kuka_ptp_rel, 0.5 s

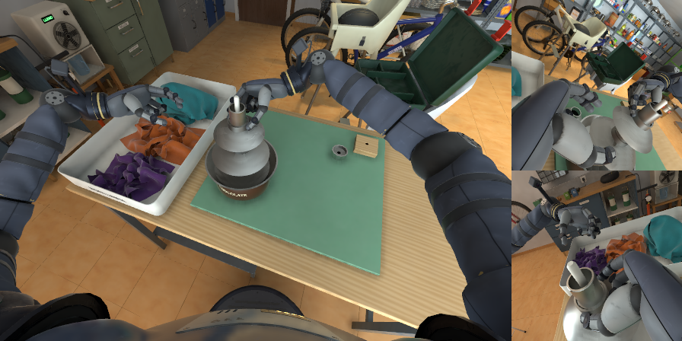R joints 72 20 -68 68 125 -66 -1, 531 63 269, -68 48 -56, 57 82 1, 30, tips 14 16 124, 14 78 125, 6 45 63, -10 42 56, -22 42 51. L joints 29 51 -15 89 119 -65 15, 539 239 281, -24 -92 -32, -97 26 -1, 60, tips 15 -9 124, 24 -84 126, 6 -84 125, -10 -40 66, -22 -39 59. Torso joints 727. Base. Camera 123 4 628, 58 3 -82, 5 -100 0

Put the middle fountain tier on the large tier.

R: PTP_REL {A1 -1.90, A2 -0.37, A3 -1.48, A4 -1.59, A5 0.55, A6 1.07, A7 -3.35}
R: GRIP(14.7)
L: PTP_REL {A1 0.05, A2 -0.02, A3 -0.03, A4 -0.06, A5 -0.01, A6 -0.02, A7 0.00}
